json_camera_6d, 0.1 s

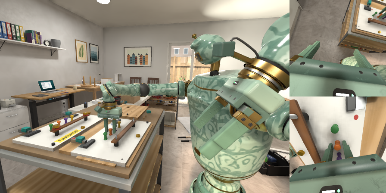R -176 173 723, -2 98 19, -99 -5 16, 30. L 115 72 276, -58 75 30, 26 -18 95, 110. Base. Camera 376, 2 -98 -20
{"right": {"position": [-0.176, 0.173, 0.723], "rotation": [-0.162, 0.187, -0.969, -0.987, -0.048, 0.156], "gripper": 0.030}, "left": {"position": [0.115, 0.072, 0.276], "rotation": [-0.770, -0.632, 0.090, 0.256, -0.176, 0.950], "gripper": 0.110}, "base": [0.000, 0.000, 0.000]}

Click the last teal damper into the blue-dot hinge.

{"right": {"position": [-0.173, 0.149, 0.720], "rotation": [-0.179, 0.187, -0.966, -0.984, -0.051, 0.173], "gripper": 0.030}, "left": {"position": [0.115, 0.072, 0.276], "rotation": [-0.770, -0.632, 0.090, 0.256, -0.177, 0.950], "gripper": 0.110}, "base": [0.000, 0.000, 0.000]}
